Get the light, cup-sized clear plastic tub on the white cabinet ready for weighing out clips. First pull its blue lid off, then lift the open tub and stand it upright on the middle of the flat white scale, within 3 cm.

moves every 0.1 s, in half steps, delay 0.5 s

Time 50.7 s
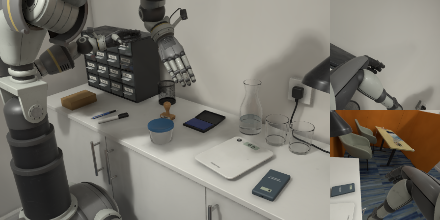C525 R512581479537593505513500401081t513490603i518589604m503590605r489590602l476588586e494477460 L463584608588511453452528417081t513510603i518411604m503411605r489410602l476412586e348606572

hold
Lt500501500i500498500
Lt500507497i500492496m500495498r500498499
Lt500514493i500488493m500490494r500492496l499496497
Lt499517489i500483489m500483488r500488493l499491493
Lt500514489i500485489m500487491r500483488l498485486
Li500489491m500491493l499487488
Li500494494m500494495r500492493
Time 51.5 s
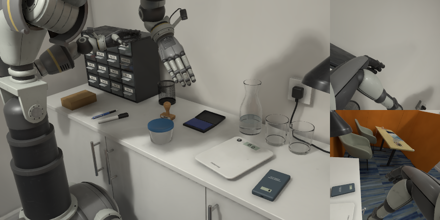C525 R512581479537593505513500401081t513490603i518589604m503590605r489590602l476588586e494477460 L463584608588511453452528417081t513512603i518410604m503409605r489409602l476412586e348606572

Lt500501498i500497496m500496497
Ll499497496
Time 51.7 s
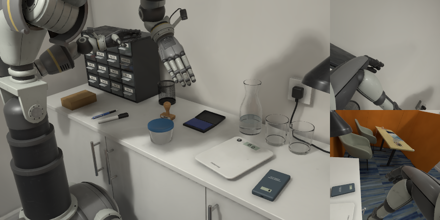C525 R512581479537593505513500401081t513490603i518589604m503590605r489590602l476588586e494477460 L463584608588511453452528417081t513520599i518404601m503403601r489405600l476411585e348606572

Rt500499500i500502500 L500500500l499497496
Rt500493497i500508496m500505498r500502499
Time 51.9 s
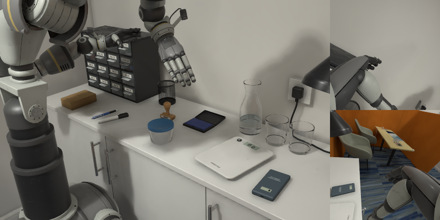C525 R512581479537593505513500401081t513490603i518589604m503590605r489590602l476588586e494477460 L463584608588511453452528417081t513530591i518393593m503393594r489392591l475400576e348606572

Rt499487493i500515491m500512493r500508496l500504497
Rt500483488i500518487m500516489r500515490l499508494
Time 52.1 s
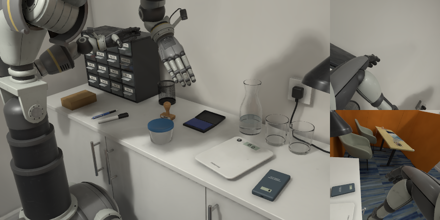C525 R512581479537593505513500401081t513490603i518589604m503590605r489590602l476588586e494477460 L463584608588511453452528417081t513531590i518390591m503390591r489390589l475398573e348606572

Rt499486489i500515489m500515489r500516489l498514487
Ri500510490m500510492r500510492l498515486
Rt501496496i500504496r500507494
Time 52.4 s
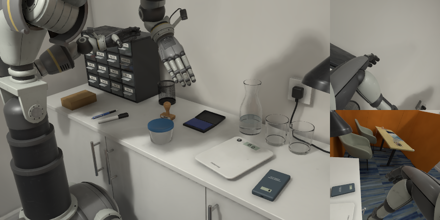C525 R512581479537593505513500401081t512489603i518589604m503590605r489590602l476588586e494477460 L463584608588511453452528417081t513531589i518390590m503389591r489389588l475397572e348606572

hold
Rl499502497
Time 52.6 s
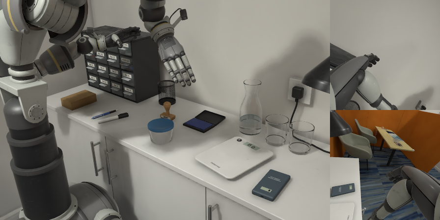C525 R512581479537593505513500401081t512483600i518595602m503595603r489593601l476588585e494477460 L463584608588511453452528417081t513531589i518390589m503389591r489389588l475396571e348606572

Re508514482
Re520536452
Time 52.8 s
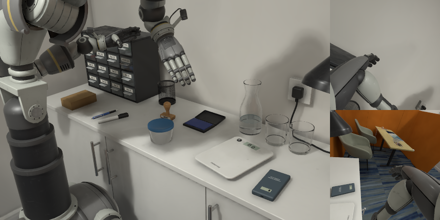C525 R512581479537593505513500401081t512471591i518608592m503608594r489606592l476597579e494477460 L463584608588511453452528417081t513531589i518390589m503389591r489389588l475396571e348606572

Re525554434
Re524562436
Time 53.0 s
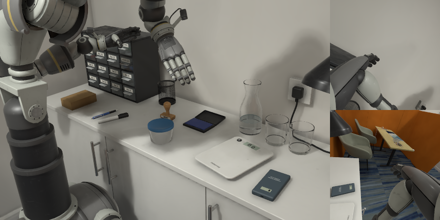C525 R512581479537593505513500401081t512469589i518610590m503610591r489609589l475604571e494477460 L463584608588511453452528417081t513531589i518390589m503389591r489389588l475396571e348606572

Re522566437
Re519570442
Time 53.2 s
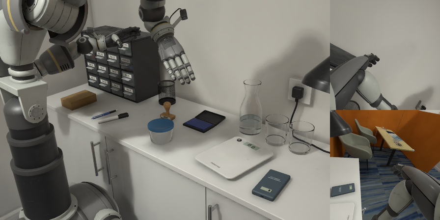C525 R512581479537593505513500401081t513469589i518610590m503611591r489611588l474605570e494477460 L463584608588511453452528417081t513531589i518390589m503389591r489389588l475396571e348606572

Re516572447
Re512572454
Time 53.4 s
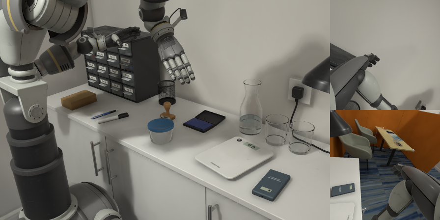C525 R512581479537593505513500401081t513468589i518610590m503611591r489611588l474604572e495480455 L463584609588511453452528417081t513531589i518390589m503389591r489389588l475396571e348606572

Re510572462
Re507570467
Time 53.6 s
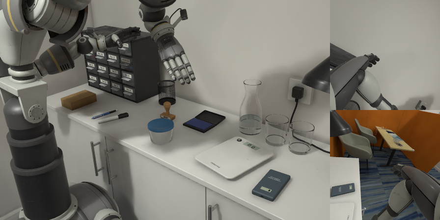C525 R512581479537593505513500401081t513468589i518610590m503611591r489611588l474604572e498487448 L463584608588511453452528417081t513531589i518390589m503389591r489389588l475396571e348606572

R500500500e504562472
Re503556479
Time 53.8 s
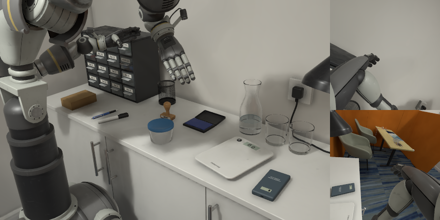C525 R512581479537593505513500401081t513468589i518610590m503611591r489611588l474604572e500494441 L463584608588511453452528417081t513531589i518390589m503389591r489389588l475396571e348606572

R501502503t500501501i500498501m500499501r500499501l501499502e504546481 Lt500499501i500501501m500502501r500501501l501502502
R498512503505496507500t500503503i500499500m500499500r500496503e496528486 L501504494502502501500t500498503m500501500r500504503
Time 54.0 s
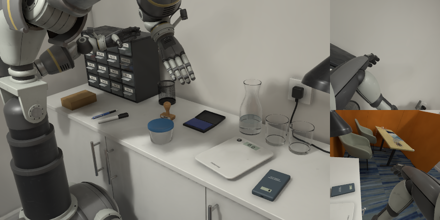C525 R512581479537593505513500401081t513468589i518610590m503611591r489611588l474604572e502502436 L463584608588511453452528417081t513531589i518390589m503389591r489389588l475396571e348606572

R494524506510492515500t500507505i500496503m500498501e492514482 L504512484503504504500t500493505i500504503m500503501l500501501
R491536511518486521500t499500500i500500501m500499501r500500501e485526469 L508520477504506505500t500500501i500501501m500501501r500500501
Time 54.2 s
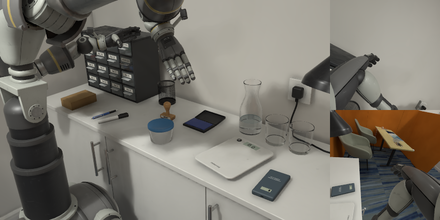C525 R512581479537593505513500401081t513468589i518610590m503611591r489611588l474604571e503512431 L463584608588511453452528417081t513531589i518390589m503389591r489389588l475396571e348606572

R488548516524480527500t500501501i500499501m500499501r500499501 L510524474508508507500t500499501i500501501r500501501
R485560519531474531500t500511507i500494503m500496502 L512528466509510508500t500490506i500506504m500503502
